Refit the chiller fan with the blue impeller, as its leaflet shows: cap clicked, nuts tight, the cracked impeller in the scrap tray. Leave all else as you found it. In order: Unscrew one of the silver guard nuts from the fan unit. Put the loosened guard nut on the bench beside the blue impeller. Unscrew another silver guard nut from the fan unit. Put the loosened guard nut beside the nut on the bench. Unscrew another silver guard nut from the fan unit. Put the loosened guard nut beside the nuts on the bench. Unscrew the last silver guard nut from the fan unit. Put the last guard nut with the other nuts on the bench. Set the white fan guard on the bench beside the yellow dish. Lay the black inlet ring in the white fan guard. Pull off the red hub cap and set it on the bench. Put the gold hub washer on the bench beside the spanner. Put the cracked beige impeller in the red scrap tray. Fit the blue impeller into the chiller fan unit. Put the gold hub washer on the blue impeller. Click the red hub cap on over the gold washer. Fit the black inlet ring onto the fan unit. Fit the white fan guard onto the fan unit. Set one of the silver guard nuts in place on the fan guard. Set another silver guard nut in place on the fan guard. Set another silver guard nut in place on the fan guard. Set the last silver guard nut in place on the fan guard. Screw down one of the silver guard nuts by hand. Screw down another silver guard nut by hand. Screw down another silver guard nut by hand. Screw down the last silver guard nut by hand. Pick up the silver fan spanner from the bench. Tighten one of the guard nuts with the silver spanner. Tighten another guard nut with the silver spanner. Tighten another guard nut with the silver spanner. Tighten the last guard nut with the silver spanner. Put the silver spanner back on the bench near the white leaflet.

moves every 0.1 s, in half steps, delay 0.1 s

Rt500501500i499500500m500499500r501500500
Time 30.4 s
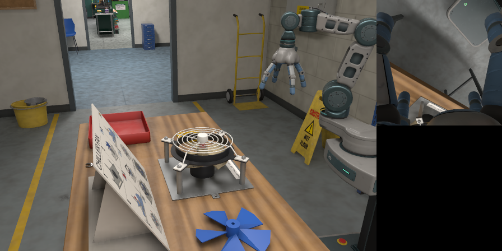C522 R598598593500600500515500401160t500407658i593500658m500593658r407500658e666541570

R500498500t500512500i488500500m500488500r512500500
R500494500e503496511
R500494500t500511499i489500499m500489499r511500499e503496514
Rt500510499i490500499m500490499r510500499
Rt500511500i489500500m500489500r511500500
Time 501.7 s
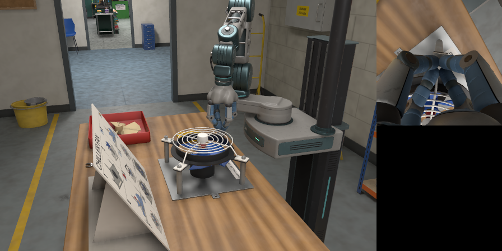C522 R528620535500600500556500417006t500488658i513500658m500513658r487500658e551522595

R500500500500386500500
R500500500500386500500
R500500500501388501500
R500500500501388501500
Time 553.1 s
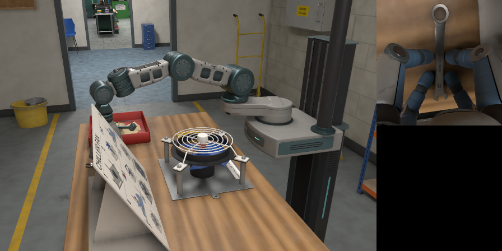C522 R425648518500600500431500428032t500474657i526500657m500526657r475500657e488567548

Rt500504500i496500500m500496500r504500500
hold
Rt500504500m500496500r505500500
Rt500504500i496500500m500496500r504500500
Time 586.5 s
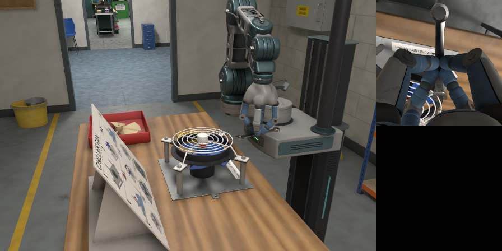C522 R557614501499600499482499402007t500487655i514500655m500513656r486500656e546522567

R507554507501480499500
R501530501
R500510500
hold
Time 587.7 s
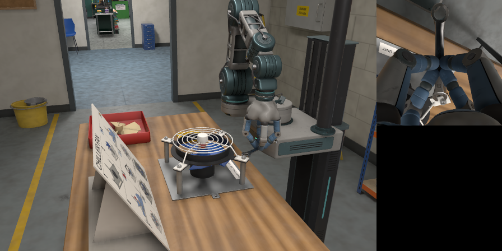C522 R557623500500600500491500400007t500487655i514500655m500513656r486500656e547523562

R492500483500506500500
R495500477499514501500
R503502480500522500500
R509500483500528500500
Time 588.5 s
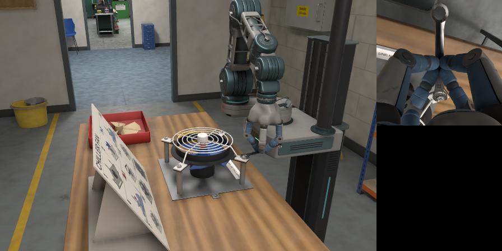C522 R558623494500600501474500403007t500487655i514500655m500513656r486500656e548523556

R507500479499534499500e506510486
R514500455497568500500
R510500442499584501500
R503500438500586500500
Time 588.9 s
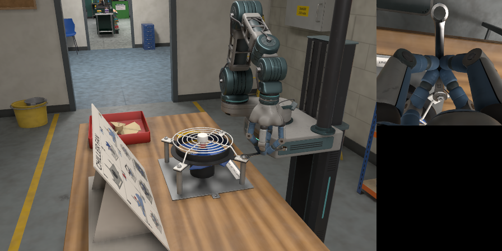C522 R560623489500600500446500416007t500487655i514500655m500513656r486500656e549526550

R492500438497586500500
R482500439497584500500
R474498442497584500500
R468498447497578500500
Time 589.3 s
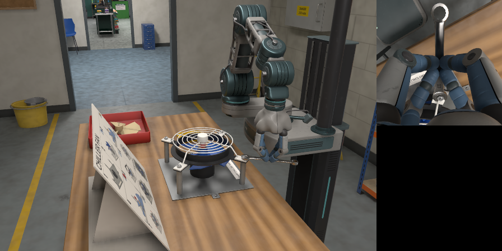C522 R560623478500600501411501455007t500487655i514500655m500513656r486500656e550528542

R473500464496550501500
R483498483496520501500
hold
hold
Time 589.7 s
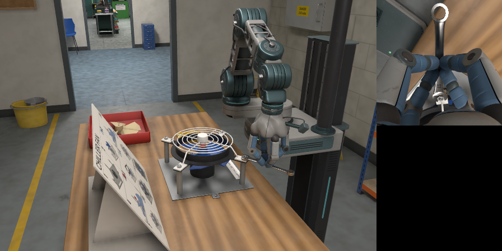C522 R557623472500600501400501491007t500487655i514500655m500513656r486500656e549530537

hold
R470500476497536503500
R451500461497570503500
R434500461499584501500
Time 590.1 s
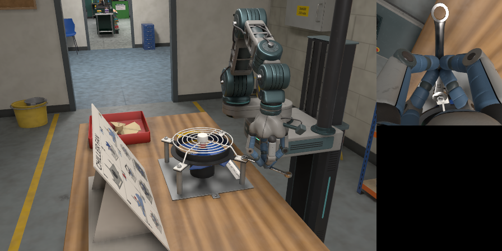C522 R553624469500600501401500515007t500487655i514500655m500513656r486500656e548531534

R427498471496586501500
R420498481497586503500
R419498492497580503500
R438498500497552503500
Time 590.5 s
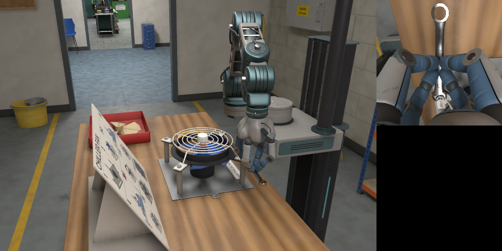C522 R542623464502600501427501568007t500487655i513500655m500513655r486500656e544532531

hold
R469494503499506504500
R472494503
hold
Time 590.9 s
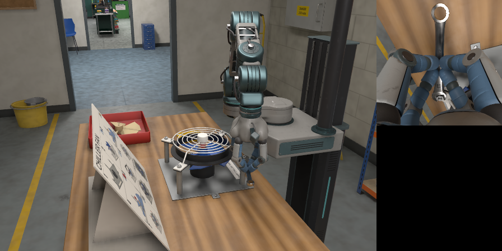C522 R541623464502600500433501574007t500487655i513500655m500513655r486500656e543532532

R472496503500504503500
R469498503501508504500
R467502504501510504500e494508503
R467500504500510503500
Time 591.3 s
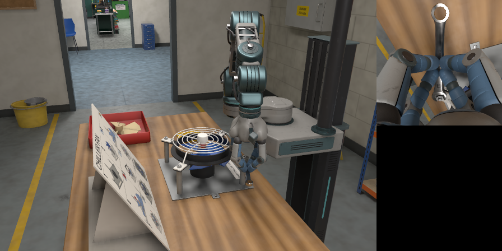C522 R540623464501600500435501576007t500487655i513500655m500513655r486500656e543532532

R466500505500510503500
R465500507500512503500
R465498507499512504500
R465498507499512504500
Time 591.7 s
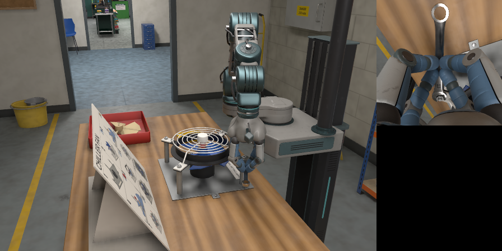C522 R539623465502600500440501580007t500487655i513500655m500513655r486500656e542533532

R465500507501512504500
R463500508501512504500
R463500508500512503500
R463500508500514503500
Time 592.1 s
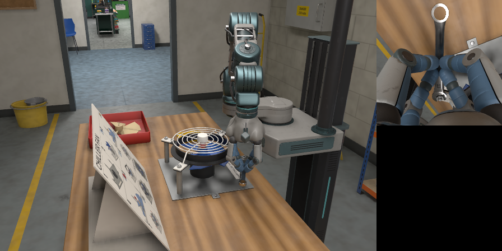C522 R538623465502600500445501583007t500487655i513500655m500513655r486500656e542533532

R462500510500514503500
R497500500500496500500
hold
hold
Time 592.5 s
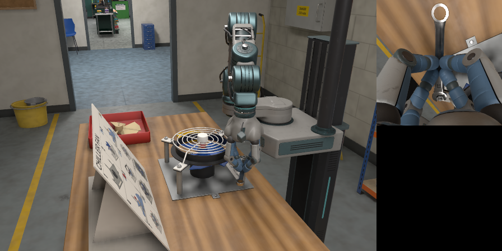C522 R537623465503600500446502584007t500487655i513500655m500513655r486500656e541533532

R496494501
R496496501
hold
R497496500
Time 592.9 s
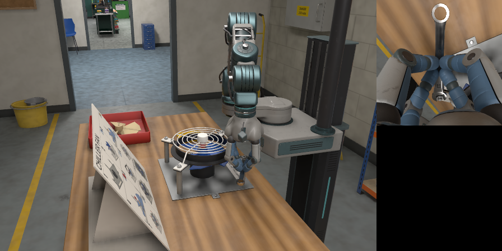C522 R537623465502600499446502584007t500487655i513500655m500513655r486500656e542533532

R500496497501496504500
R503496494501494504500
R506496489500490503500
R510498482501484501500
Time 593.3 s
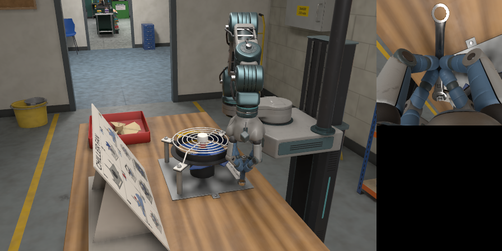C522 R538623464500600499443501582007t500487655i513500655m500513655r486500656e543533531

R514498477501482501500
R511498480500486500500
R507498490500492500500
hold
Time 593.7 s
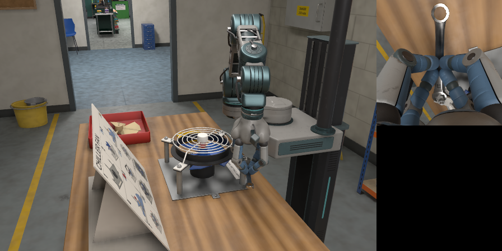C522 R540622460500600500435500576007t500487655i513500655m500513655r486500656e544534528

R499504501
hold
hold
R500474500500494500500
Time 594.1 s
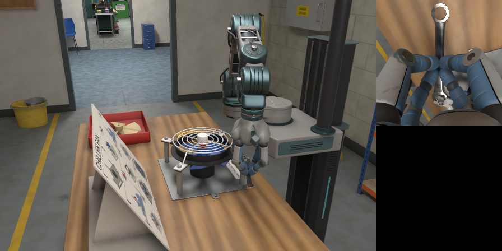C522 R540623460500600500435500576007t500487655i513500655m500513655r486500656e544534528

R494448500500480500500
R466434503500446500500
R431436507500414500500
R402460509500398500500
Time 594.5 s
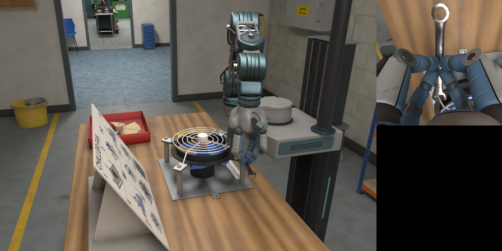C522 R533611460500600500412500547007t500487655i513500655m500513655r486500656e542532531

R392490511500396500500
R414532506501396501500
R445562504501402501500
R473564501500438500500e482524487
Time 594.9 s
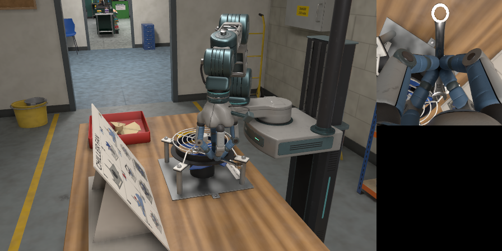C522 R515616462500600500403500474007t500487655i513500655m500513655r486500656e535535530

R492546500500476500500e490520493
R500524500
hold
R501502501
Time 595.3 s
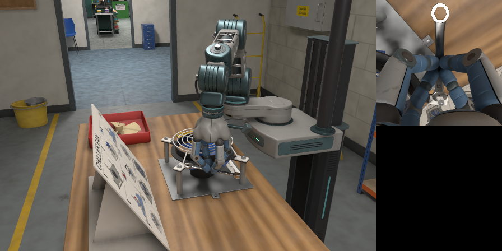C522 R514622462500600500407500464007t500487655i513500655m500513655r486500656e533538529

R500504503
hold
R500502500
R499500501
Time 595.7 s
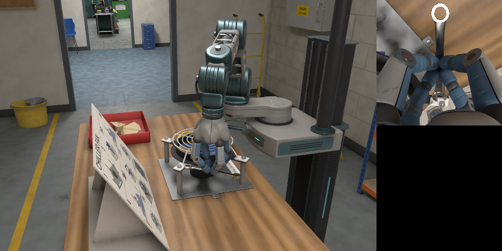C522 R514623462500600500407500464007t500487655i513500655m500513655r486500656e533538529

R496502507500496500500
R493502510
R490500507
R487500501
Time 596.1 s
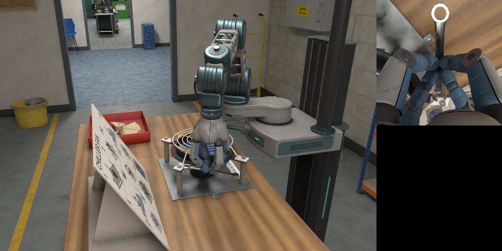C522 R513623464500600500407500463007t500487655i513500655m500513655r486500656e533538530

R484500501
R484500501500502500500
R484498498500508500500
R483500491500514500500
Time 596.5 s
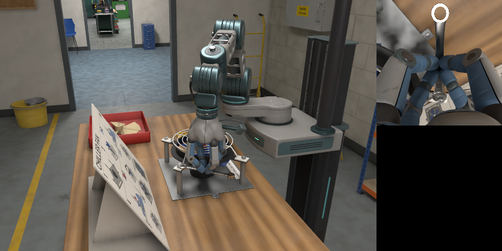C522 R510623464500600500407500464007t500487655i513500655m500513655r486500656e532538529

R483500486499516501500
R486500486499512501500
hold
hold
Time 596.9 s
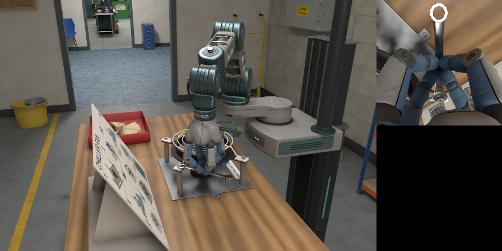C522 R509624462501600502404501471007t500487656i513500655m500513655r486500656e531539527

R489498489
hold
R487498487
R483498483496508501500
R479498479496510501500
R476498476494510503500
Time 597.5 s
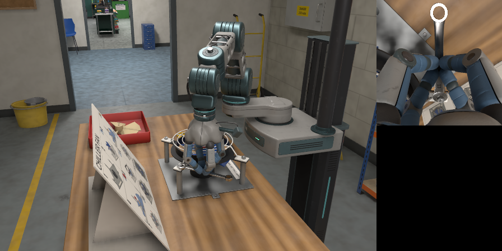C522 R509624462501600502404502472007t500487656i513500655m500513655r486500656e530540526

R475498474494510503500
R476498476
hold
hold
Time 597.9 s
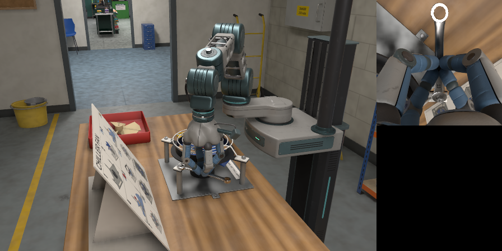C522 R508624461501600503403502477007t500487656i513500655m500513655r486500656e530541524

hold
R478498480493502504500
R476498479493506504500
R475498477494508503500
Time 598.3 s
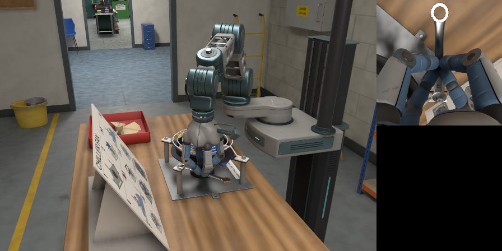C522 R508624460501600502402502480007t500487656i513500655m500513655r486500656e530541524

R473496479494508503500
R472498477493510504500
R472498477493510504500
R472496477493510504500
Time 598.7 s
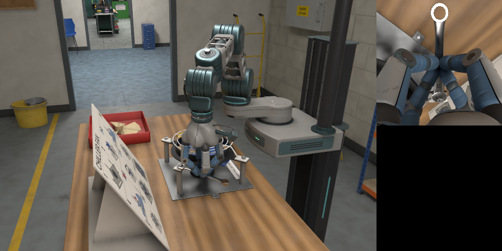C522 R507624459501600502401502487007t500487656i513500655m500513655r486500656e529541523

R472496480493508504500
R470496479493510504500
R469496477493512504500
R496504496500498500500
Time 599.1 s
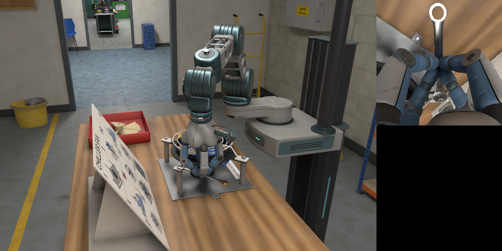C522 R507624459502600503400502490008t500486656i512500655m500513655r486500656e529542522

Rt500515492i480500487m500479487r523500486
hold
hold
R493496496
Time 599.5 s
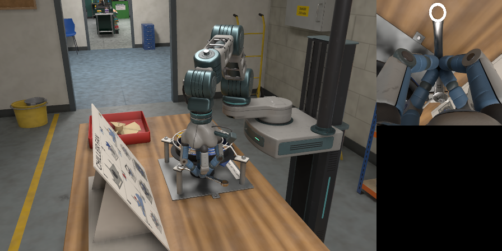C522 R507624459502600504401503488008t500486656i512500655m500513655r486500656e529541522

hold
R493494496496500501500
R497490500493494504500
R501486504489488506500
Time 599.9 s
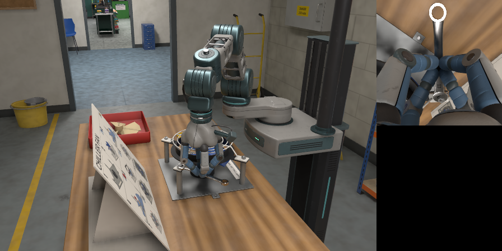C522 R507624459502600503401502488007t500486656i513500655m500513655r486500656e529541523

R507488504493484504500
R513496504497484503500
R523500503500482503500
R528494500500482503500
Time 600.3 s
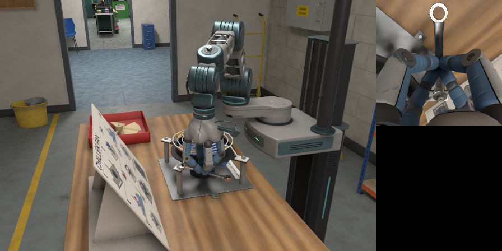C522 R510623461500600499403500476007t500487655i513500655m500513656r486500656e531538528

R518492499
hold
R499506501
hold
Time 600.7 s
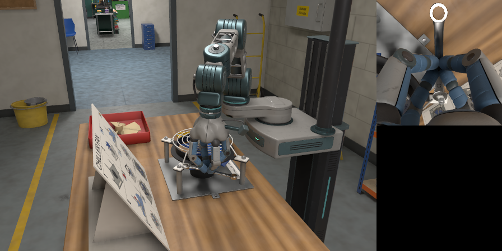C522 R512622461499600499404499472007t500487656i513500655m500513656r486500656e533538528

R501500501
R501478501
R501454499
R517446477
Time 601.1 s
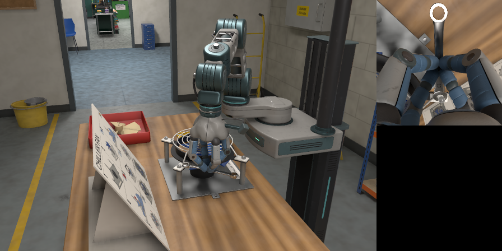C522 R512620461499600499404499472007t500487656i513500655m500513656r486500656e533537528

R541456451
R554502432
R554556430
R543596444
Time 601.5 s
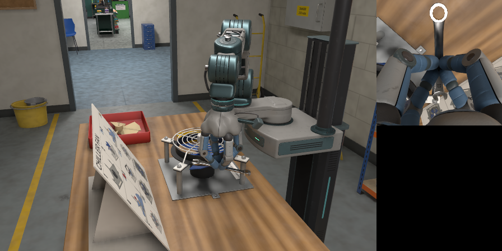C522 R522618449499600499404499472007t500487656i513500655m500513656r486500656e537539518

R531612458e506550449
R519608476
R507596490497502500500
R503574497
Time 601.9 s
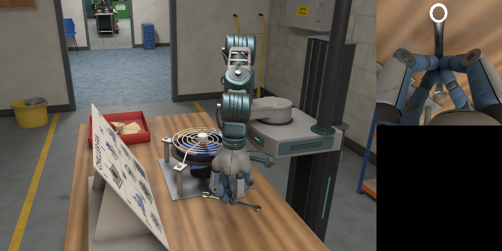C522 R526640442499600500404499472007t500487656i513500655m500513656r486500656e538549509

R501552499
R500528500
hold
hold
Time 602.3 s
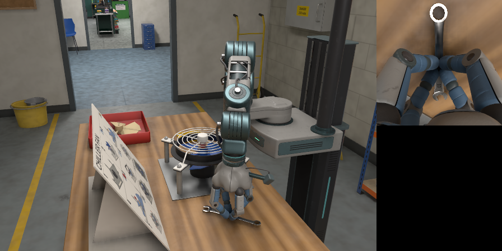C522 R526648442499600499404499473007t500487656i513500655m500513656r486500656e538552507

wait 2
Rt500513492i481500487r522500486
Rt500506496i489500493m500488492r513500492
Rt500496500i503500500m500502499r499500499
Rt500490502i511500502m500511501r491500501
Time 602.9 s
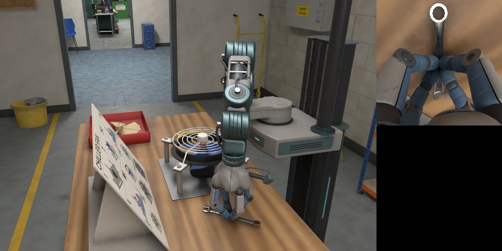C522 R526648442499600499404499472008t500486655i513500655m500513656r486500656e538552507

Rt500489503i513500503m500512502r489500502
Rt500491503i511500503m500512503r489500503
Rt500497501i504500501m500505501r495500501
Rm500501500r499500500
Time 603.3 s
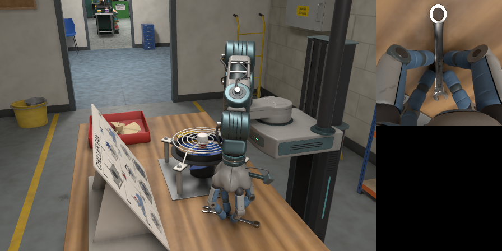C522 R526648442499600499404499472030t500475658i524500657m500525657r475500658e538552507

Rm500499500
hold
R500502500
R500506500
R500508500t500501500
R499510501
R499512501
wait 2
Rt500505500i495500500m500495500r504500500
hold
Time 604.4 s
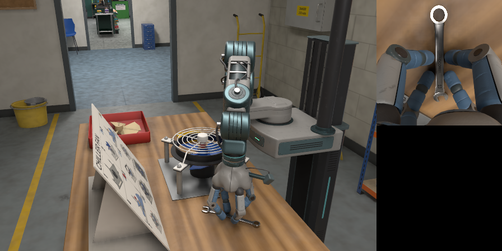C522 R527648442500600499404500472028t500477657i524500657m500524658r476500657e537552507

Ri495500500m500495500r504500500
Rt500505500i495500500m500495500r504500500
Rt500505500i495500500m500495500r504500500
Ri495500500m500495500r504500500
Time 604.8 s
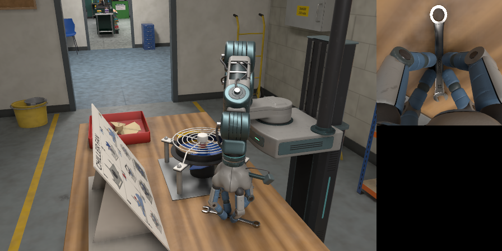C522 R527648442500600498404499472017t500482658i518500658m500519658r481500657e538552507

Rt500499500i500500499m500500499r504500500
Rm500501500r504500501
Rr505500500
hold
Rr505500500
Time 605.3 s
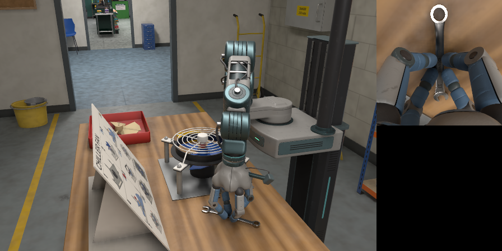C522 R526648442499600499404499473018t500482657i519500657m500518658r485500658e538552507

Ri501500500r505500500
Rr505500500
Rr506500499
Rr506500499
Rr507500499
hold
Rt500505498i493500497m500492496r509500495
Rt500512494i482500491m500481490r519500488
Rt500517491i474500485m500473484r527500481
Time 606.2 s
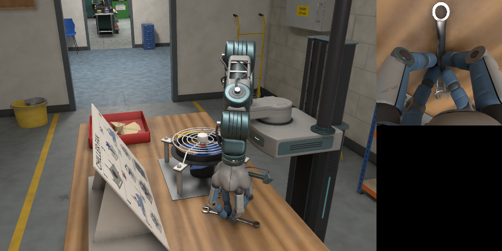C522 R526648443499600499404499473017t500482657i519500657m500519658r489500659e538552507

Rm500473484r526500482
hold
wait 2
R503490497
R503464497
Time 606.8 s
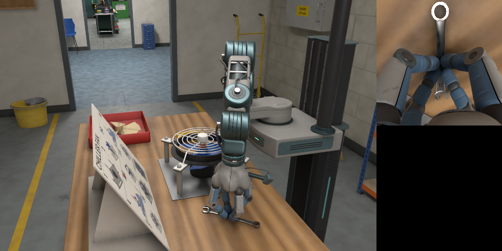C522 R526647442499600499404499473010t500488655i516500656m500517657r490500657e538551507

R499430499501500499500
R499406501
R499398499
R500398500
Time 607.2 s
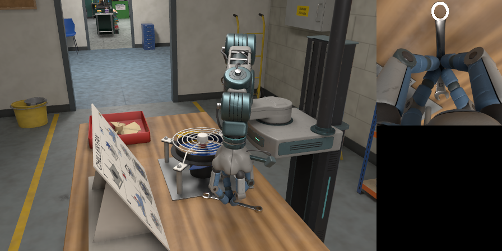C522 R526630442500600499404500472010t500488655i516500656m500517657r490500657e538545511

R500410500
R499430501501500499500
R500462500
R500486500
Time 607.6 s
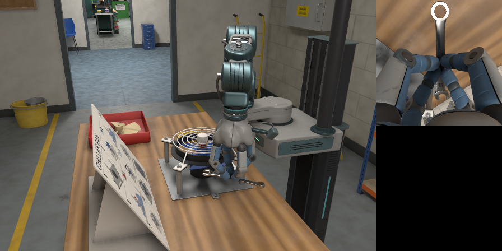C522 R526615442500600499404500472010t500488655i516500656m500517657r490500657e539541513

hold
hold
hold
B497500505
B490500517
